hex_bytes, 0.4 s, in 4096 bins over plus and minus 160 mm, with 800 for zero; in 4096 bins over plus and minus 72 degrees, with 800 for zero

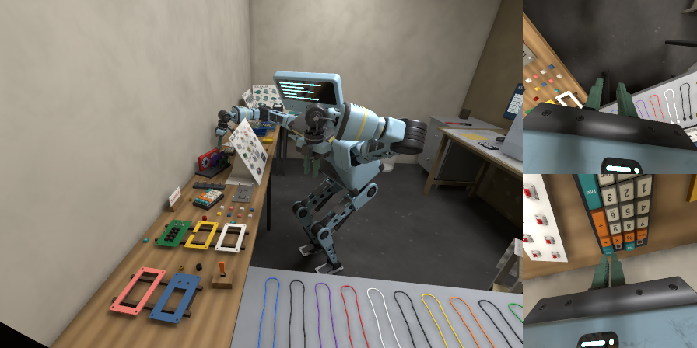R -305 587 1603, -25 97 5, -17 1 -99, 6. L 178 394 769, 1 100 1, 68 0 -74, 26. Base. Camera 645, 0 46 89, 100 1 0

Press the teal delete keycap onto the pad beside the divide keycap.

816800850800800800FFF800800800800800800C42800800800
